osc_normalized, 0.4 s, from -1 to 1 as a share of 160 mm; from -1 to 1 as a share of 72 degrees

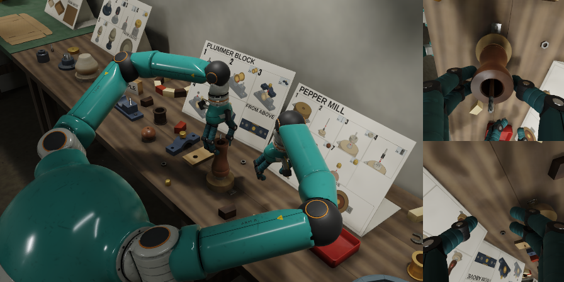R 560 -110 118, 16 32 -93, -88 47 0, 44, tips 0 -31 146, 12 30 147, -12 30 147. L 501 52 152, -1 -9 -100, 100 4 -1, 41, tips 0 29 145, 12 -30 147, -12 -28 147. Base. Camera -212 -753 930, 52 63 -58, 76 -65 -1

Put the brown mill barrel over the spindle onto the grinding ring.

[0.000, 0.000, 0.000, 0.000, 0.000, 0.000, 0.31, 0.000, 0.000, 0.000, 0.000, 0.000, 0.000, 0.000, 0.000, 0.000, -0.002, 0.002, -0.106, 0.002, 0.003, 0.000, 0.58, 0.000, 0.000, 0.000, 0.000, 0.000, 0.000, 0.000, 0.000, 0.000, 0.000, 0.000, 0.000]
